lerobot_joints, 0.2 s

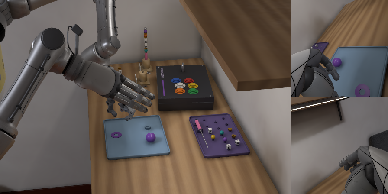R joints 20 77 17 132 -122 88 -72, 534 -351 1123, 60 45 -66, 61 -79 2, 104, tips 9 -10 133, 25 112 135, 7 113 135, -11 113 131. L joints 94 47 -104 119 -138 44 -99, 508 34 824, 1 -2 -100, -79 61 -2, 22, tips 15 -24 122, 17 -77 124, 7 -47 80, -11 -44 71. Torso joints 658. Base. Camera 488 -1433 1680, 6 88 -47, 100 -9 -2
{"right_j1.pos": 20.2, "right_j2.pos": 76.8, "right_j3.pos": 17.4, "right_j4.pos": 132.1, "right_j5.pos": -121.7, "right_j6.pos": 87.8, "right_j7.pos": -72.3, "right_grip.pos": 100, "right_thumb_x.pos": 8.8, "right_thumb_y.pos": -9.9, "right_thumb_z.pos": 133.1, "right_index_x.pos": 24.9, "right_index_y.pos": 112.2, "right_index_z.pos": 134.9, "right_middle_x.pos": 6.5, "right_middle_y.pos": 112.7, "right_middle_z.pos": 135.3, "right_ring_x.pos": -11.4, "right_ring_y.pos": 113.1, "right_ring_z.pos": 131.4, "left_j1.pos": 93.9, "left_j2.pos": 46.7, "left_j3.pos": -104.2, "left_j4.pos": 119.3, "left_j5.pos": -137.6, "left_j6.pos": 43.6, "left_j7.pos": -99.4, "left_grip.pos": 21, "left_thumb_x.pos": 15.3, "left_thumb_y.pos": -23.9, "left_thumb_z.pos": 122.3, "left_index_x.pos": 17.3, "left_index_y.pos": -77.2, "left_index_z.pos": 123.7, "left_middle_x.pos": 6.9, "left_middle_y.pos": -46.9, "left_middle_z.pos": 80.4, "left_ring_x.pos": -10.7, "left_ring_y.pos": -43.5, "left_ring_z.pos": 71.4, "t1.pos": 657.7, "forward.pos": 0.0, "left.pos": 0.0, "turn_left.pos": 0.0}

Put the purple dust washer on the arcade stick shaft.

{"right_j1.pos": 20.2, "right_j2.pos": 76.8, "right_j3.pos": 17.3, "right_j4.pos": 132.1, "right_j5.pos": -121.7, "right_j6.pos": 87.8, "right_j7.pos": -72.2, "right_grip.pos": 100, "right_thumb_x.pos": 8.8, "right_thumb_y.pos": -9.9, "right_thumb_z.pos": 133.1, "right_index_x.pos": 24.9, "right_index_y.pos": 112.2, "right_index_z.pos": 134.9, "right_middle_x.pos": 6.5, "right_middle_y.pos": 112.7, "right_middle_z.pos": 135.4, "right_ring_x.pos": -11.4, "right_ring_y.pos": 113.0, "right_ring_z.pos": 131.4, "left_j1.pos": 91.1, "left_j2.pos": 44.1, "left_j3.pos": -102.8, "left_j4.pos": 120.6, "left_j5.pos": -141.4, "left_j6.pos": 47.9, "left_j7.pos": -96.4, "left_grip.pos": 22, "left_thumb_x.pos": 15.1, "left_thumb_y.pos": -23.7, "left_thumb_z.pos": 122.0, "left_index_x.pos": 17.4, "left_index_y.pos": -77.9, "left_index_z.pos": 123.9, "left_middle_x.pos": 6.9, "left_middle_y.pos": -46.9, "left_middle_z.pos": 80.8, "left_ring_x.pos": -10.7, "left_ring_y.pos": -43.6, "left_ring_z.pos": 71.8, "t1.pos": 657.6, "forward.pos": -0.1, "left.pos": 0.0, "turn_left.pos": 0.0}
